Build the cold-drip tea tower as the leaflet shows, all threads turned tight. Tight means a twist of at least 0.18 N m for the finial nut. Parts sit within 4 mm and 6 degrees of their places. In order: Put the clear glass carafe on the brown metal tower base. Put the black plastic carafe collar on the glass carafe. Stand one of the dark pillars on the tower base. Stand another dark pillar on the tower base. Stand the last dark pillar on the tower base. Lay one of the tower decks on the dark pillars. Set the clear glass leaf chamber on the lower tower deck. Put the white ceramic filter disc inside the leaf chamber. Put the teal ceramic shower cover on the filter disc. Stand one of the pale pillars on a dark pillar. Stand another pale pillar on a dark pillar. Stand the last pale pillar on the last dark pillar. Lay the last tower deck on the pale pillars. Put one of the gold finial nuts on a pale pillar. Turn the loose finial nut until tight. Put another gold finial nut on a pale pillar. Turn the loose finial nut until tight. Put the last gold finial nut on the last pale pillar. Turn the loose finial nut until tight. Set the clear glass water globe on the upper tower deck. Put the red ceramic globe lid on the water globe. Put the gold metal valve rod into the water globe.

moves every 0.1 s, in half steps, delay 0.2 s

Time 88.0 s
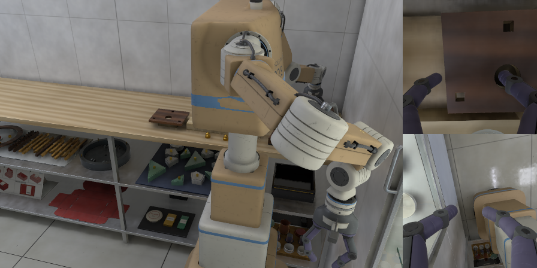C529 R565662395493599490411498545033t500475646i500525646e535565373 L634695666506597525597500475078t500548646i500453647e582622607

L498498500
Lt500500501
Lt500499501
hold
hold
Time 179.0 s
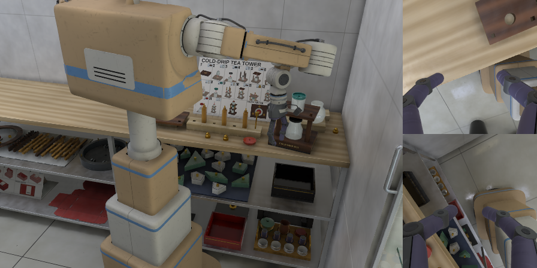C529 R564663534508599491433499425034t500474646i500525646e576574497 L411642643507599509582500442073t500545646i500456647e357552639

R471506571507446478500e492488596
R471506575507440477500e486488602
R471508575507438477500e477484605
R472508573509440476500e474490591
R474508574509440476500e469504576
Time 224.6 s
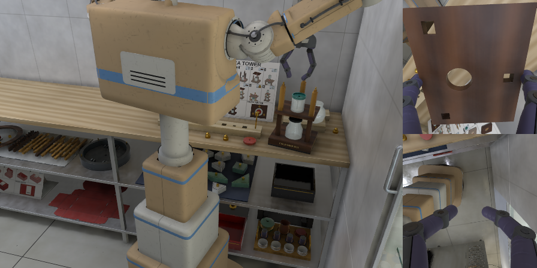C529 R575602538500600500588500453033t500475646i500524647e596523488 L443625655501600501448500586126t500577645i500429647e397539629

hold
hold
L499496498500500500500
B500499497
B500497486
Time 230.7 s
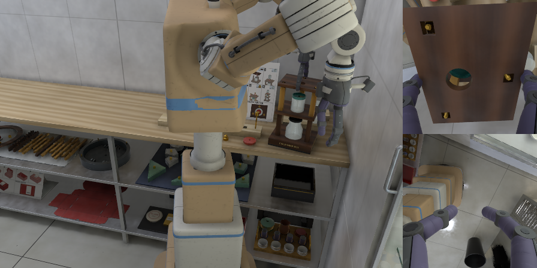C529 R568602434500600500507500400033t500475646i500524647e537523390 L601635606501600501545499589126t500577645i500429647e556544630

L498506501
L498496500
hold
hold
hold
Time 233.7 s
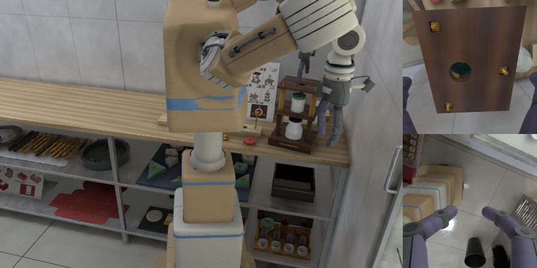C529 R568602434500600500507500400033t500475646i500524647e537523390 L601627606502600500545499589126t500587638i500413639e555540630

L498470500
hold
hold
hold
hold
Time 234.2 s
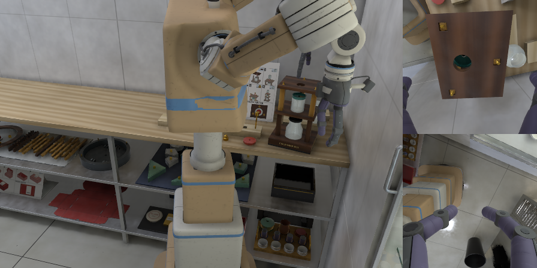C529 R568602434500600500507500400033t500475646i500524647e537523390 L601621606501600501545499589126t500587638i500413639e554537630

hold
L496496499
hold
L496498499
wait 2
L489498528500486498500t500499501i500505503
L477496560500472498500t500489507i500514507
L468496589499462496500i500514507
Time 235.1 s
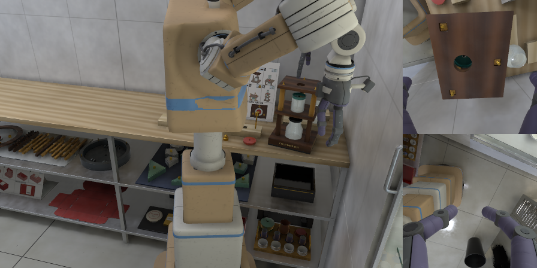C529 R568602434500600500507500400033t500475646i500524647e537523390 L600621607502600501542499591126t500587638i500414640e553537631

L462498602500456494500t500489506i500513505e440512557
L460504610501452494500t500492503i500509502e439516553
L461506608501452494500t500493502i500514501e443522546
L462512604501452496500t500494500i500512500e445524540
L464516602501452494500t500494500i500511500
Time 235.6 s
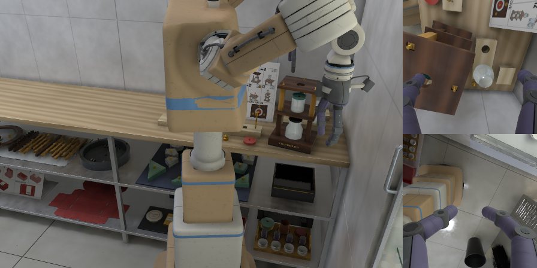C529 R568601435500600500507500400033t500475646i500524647e537523390 L591622633506600502504498600122t500572646i500433647e537541646

L464522602501452494500t500490500i500511500
L463524600501454494500t500490500i500511500
L464524596501458494500t500491500i500512500
L467524591501460496500t500492500i500511500
L475518568501468496500t500493500i500512500
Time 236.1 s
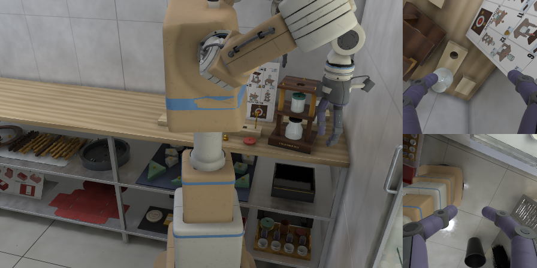C529 R568601435500600500507500400033t500475646i500524647e537523390 L582628660509599504462499593091t500558646i500451647e524550654

L483510545503478497500t500492500i500512500
L490502522502488499500t500492500i500512500
Lt500491500i500512500
Lt500491500i500505500
Lt500491500i500506500
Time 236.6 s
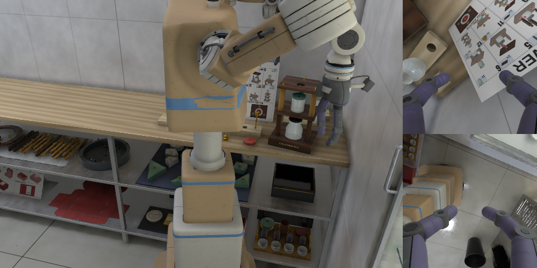C529 R568601435500600500507500400033t500475646i500524647e537523390 L578632672510599506446500584062t500546646i500468647e521552655

Lt500489500
Lt500488500
L499494496t500499499i500503499
L500494494t500493498i500512497
Lt500495500i500500499
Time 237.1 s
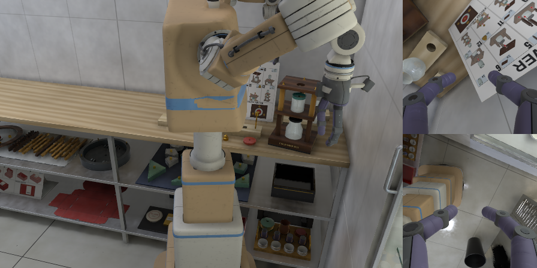C529 R568601435500600500507500400033t500475646i500524647e537523391 L579631671510599507447500585042t500532646i500473647e521552655

Lt500489498i500512497
Lt500498501i500494502
hold
Li500492502 B502500497
B509500490
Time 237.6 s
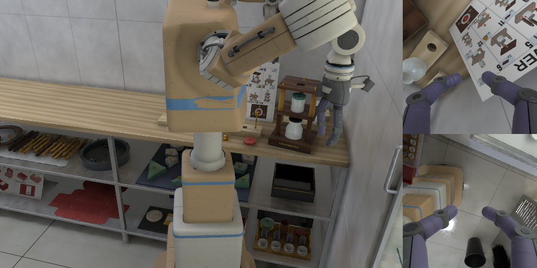C529 R568601435500600500507500400033t500475646i500524647e537523391 L579631671510599507447500585033t500526646i500477646e521552655

B518500478
B527499467
B535499459
B540498453
B541498450
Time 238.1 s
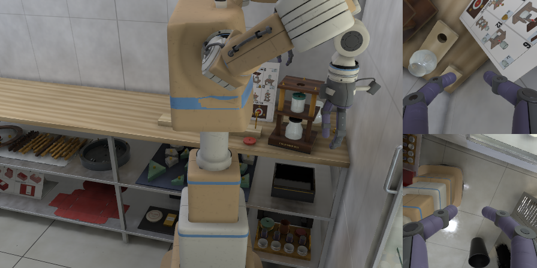C529 R571601429500600500498500400033t500475646i500524647e536523388 L602631663511599506454500589037t500527646i500473647e544552652

B542498449
B538499455
B533499461
B526499469
B516500481
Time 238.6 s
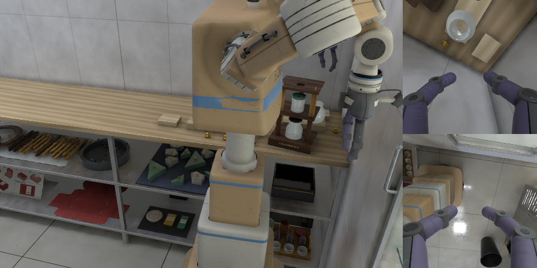C529 R576602417500600500481500402033t500475646i500524647e534524382 L647631643511599504470500595037t500527646i500473647e586552642

B507500491
hold
hold
hold
hold
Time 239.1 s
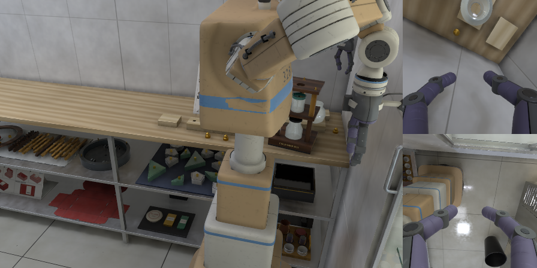C529 R575601415500600500478500403033t500475646i500524647e533523381 L654631638512599503473500596037t500527646i500473647e595553639

hold
hold
hold
hold
hold
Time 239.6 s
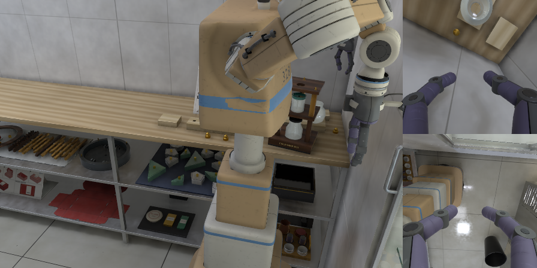C529 R576601414500600500478500403033t500475646i500524647e534523381 L655631638511599503473500596037t500527646i500473647e595552639

L498500494
L499516478
L498534460
L498554450
L498568452
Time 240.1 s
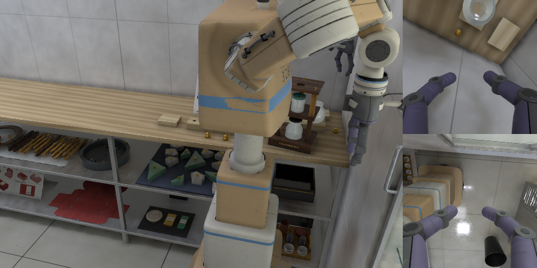C529 R576601414500600500478500403033t500475646i500524647e534523381 L655635634511599504473500596037t500527646i500473647e596553638

L496576462
L497574476e519534489
L498570490e516538491
L498570496e517532487
L498568498
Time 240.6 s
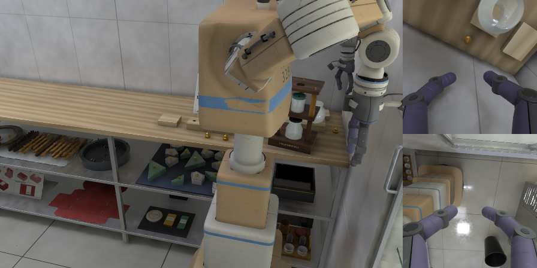C529 R576602414500600500478500403033t500475646i500524647e534524381 L655655625511599504473499596037t500527646i500473647e601560635

L498568498
L498570498
L498570498
L496568498
L496564498
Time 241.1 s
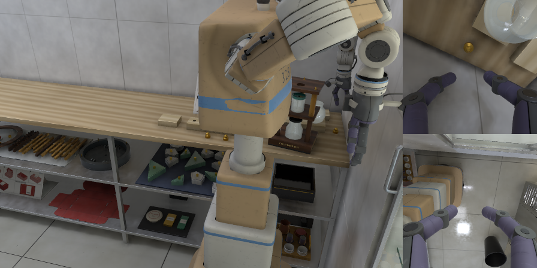C529 R576601414500600500478500403033t500475646i500524647e533524381 L655674625511599503473500596037t500527646i500473647e606569631

L498554496
L498540496
L498520498
hold
hold
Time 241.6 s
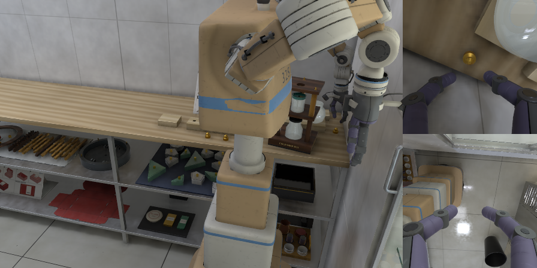C529 R576602414500600500478500403033t500475646i500524647e533524381 L655688625511599503473500596037t500527646i500473647e609577626

hold
hold
hold
L498496502
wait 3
L496518496
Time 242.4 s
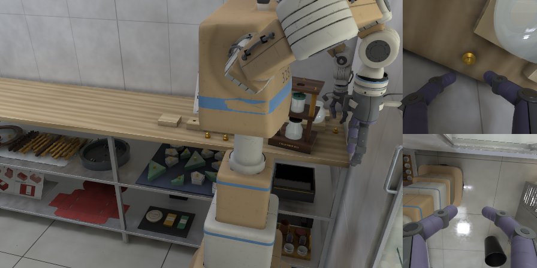C529 R576602414500600500478500403033t500475646i500524647e533524381 L655687625512599503473500596037t500527646i500473647e609577626

L496540494
L498552496
L500552498
L500544500
L500532500
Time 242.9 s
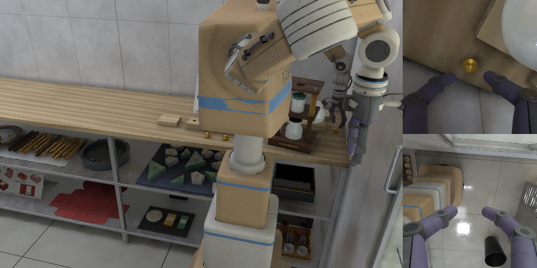C529 R576602414500600500478500403033t500475646i500524647e533524381 L655696625511599503473500596037t500527646i500473647e611585621

L500516498
hold
hold
hold
Lt500495500i500505500
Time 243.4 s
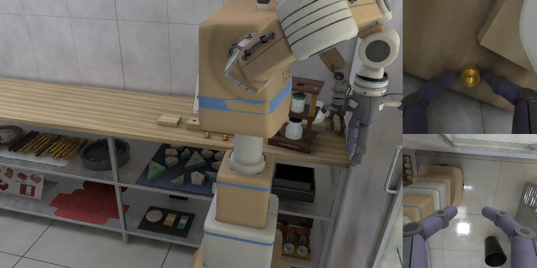C529 R576602414500600500478500403033t500475646i500524647e533524381 L656703624512599503473500596037t500527646i500474647e611589617

hold
L496496500t500495500i500505500
Lt500495500i500505500
Lt500495500i500505500
Lt500495500i500505500
Lt500498499i500502499
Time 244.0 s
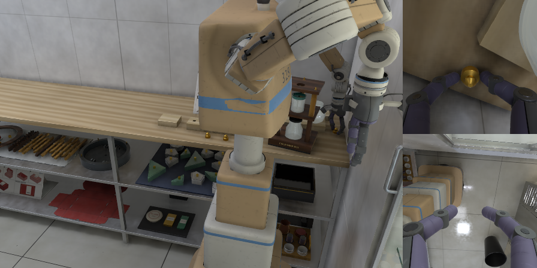C529 R576602414500600500478500403033t500475646i500524647e533524381 L656703624512599503473500596025t500520646i500479647e611589617

Lt500495498i500507497
Lt500492496i500513495
Lt500490496i500515494
L498492500
L498476500
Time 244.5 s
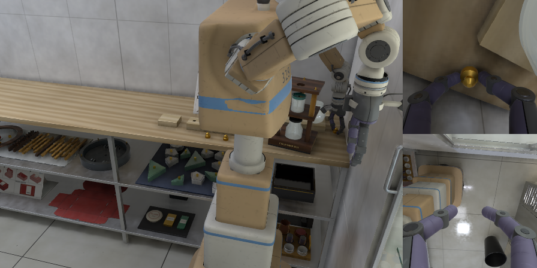C529 R576602414500600500478500403033t500475646i500524647e533524381 L656703624512599503473500596020t500518645i500481646e611589617

L498454500i500514495e501460518
L496432500e497444530
L496416500e486442541
L496410500
L496402500
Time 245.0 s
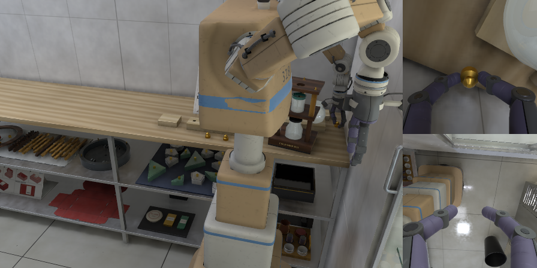C529 R576602414500600500478500403033t500475646i500524647e534523381 L656690625512599504473500596020t500518645i500481646e610579625

L496398500
L496400500
L496398502
L496400502
L496398500
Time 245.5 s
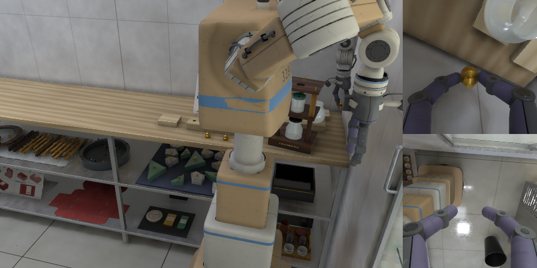C529 R576602414500600500478500403033t500475646i500524647e534523381 L655665625512599503473500596020t500518645i500481646e602566634

L496398496
L489402481e490464504
L482408461e494462502
L473424439
L468436421e512472489
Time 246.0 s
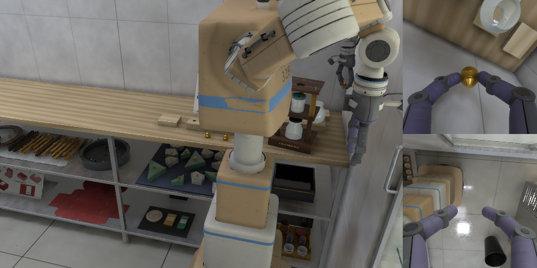C529 R576601415500600500478500403033t500475646i500524647e534523381 L653640622512599503474500596020t500518645i500481646e597557638

L466444412e517460483
L464446408e521444475
L462448408e525444469
L460446408e524436463
L462450412498500502500e524434455
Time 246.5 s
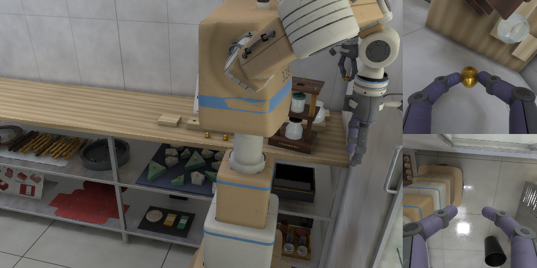C529 R576602414500600500478500403033t500475646i500524647e534523381 L645625600513599504474500596020t500518645i500481646e600546634

L464454418e520434453
L471464435
L480474457
L489486477
hold
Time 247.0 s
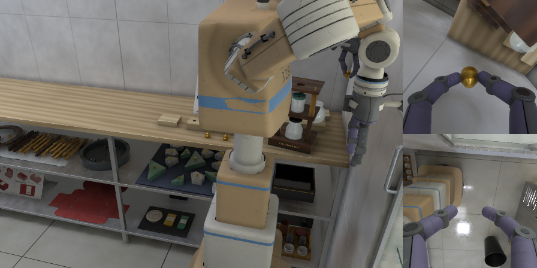C529 R576602414500600500478500403033t500475646i500524647e534523381 L638616582513599504473500596020t500518645i500481646e604533624

hold
hold
hold
hold
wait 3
B497500504
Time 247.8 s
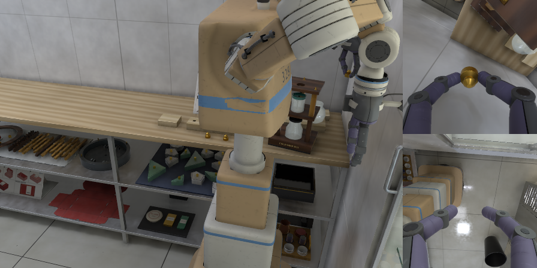C529 R576602414500600500478500403033t500475646i500524647e534523381 L637615581512599503474500596020t500518645i500481646e605533624

B489499517
B478498535
B468496550
B460495562
B456495567
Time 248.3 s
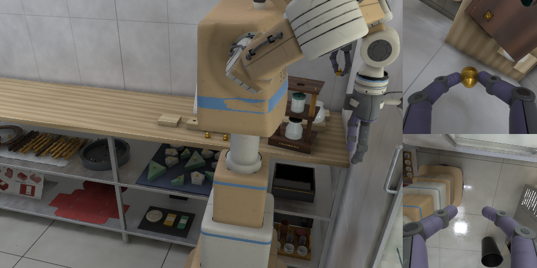C529 R577602419500600500486500401033t500475646i500524647e537524383 L623615591511599504465500594020t500518645i500481646e586533631

L498498498 B457495567
B463496558
B470497547
B481498530
hold
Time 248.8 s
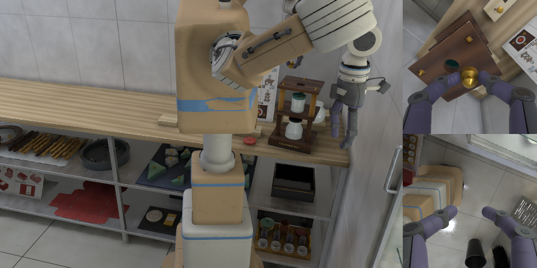C529 R575601433500600500508500400033t500475646i500524647e545523389 L582615611511599506446500584020t500518645i500481646e539533641

hold
hold
hold
hold
hold
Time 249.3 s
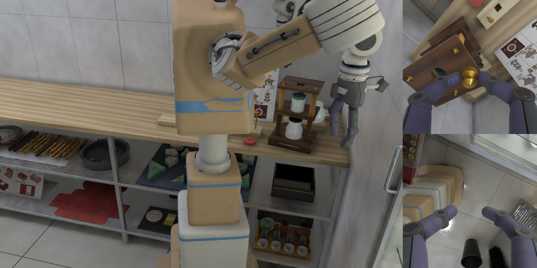C529 R576602434500600500510500401033t500475646i500524647e546523389 L580616612510599507444500583020t500518645i500481646e535533642

hold
hold
L527504506500494500500
L559512513498488501500
L586518518498482501500
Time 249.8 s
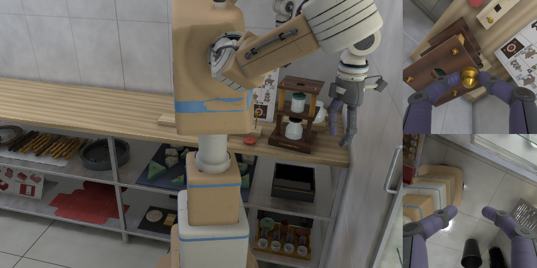C529 R575602434500600500510500401033t500475646i500524647e545523389 L581616612510599507443500582020t500518645i500481646e536533641

L596520519498480499500
L592526520498480499500
L574530517498484499500
L545534511499490498500e536518475
L520534504
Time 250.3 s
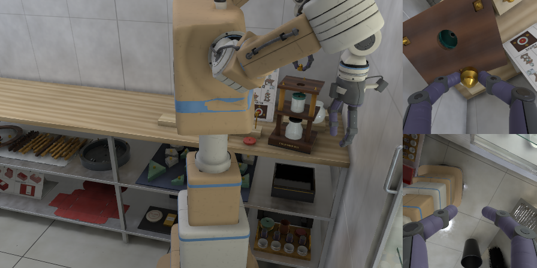C529 R575602434500600500510500401033t500475646i500524647e545523389 L604623617507600506430500572020t500518645i500481646e551536632

L504522501
hold
hold
hold
L496498499
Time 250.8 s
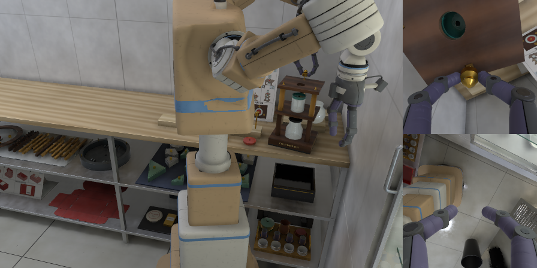C529 R575602434500600500510500401033t500475646i500524647e545523389 L606628617508600506429501571020t500518645i500481646e553539631

L494502498
L494508498
L496510499
L498510499
L498508499
L498508499
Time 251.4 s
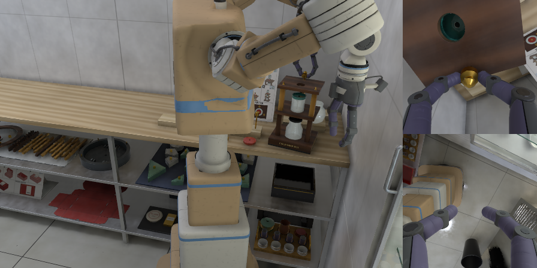C529 R575602434500600500510500401033t500475646i500524647e545523389 L606630617508600506429502571020t500518645i500481646e553540631

L496508499
L496510499
L498496499
L498494501
hold
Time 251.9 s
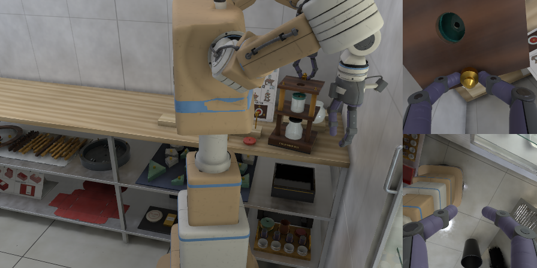C529 R575602434500600500510500401033t500475646i500524647e545523389 L606632617508599506429502571020t500518645i500482645e554541631

hold
hold
hold
L496496501499542502500e499508504
L496498501499584502500
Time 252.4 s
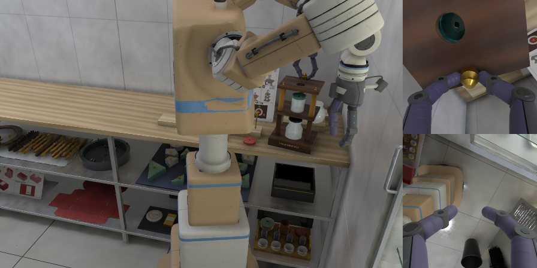C529 R575602434500600500510500401033t500475646i500524647e545523389 L606631617508600506429502571020t500518645i500482646e554541631

L496498501500602500500e492512512
L497498503500604500500
L497498503500606500500e498514508
L499496502500608500500
L499498502500606500500
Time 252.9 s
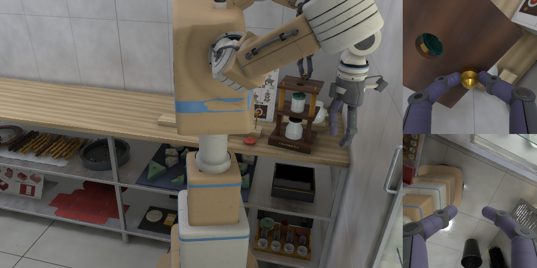C529 R575601434500600500510500401033t500475646i500524647e545523389 L606632618509600499497501600020t500518645i500482646e551543635

L499498502500606500500e509502492
L498498501500606500500
L500498500500606500500e517504484
L500496500500606500500
L500498500500608500500
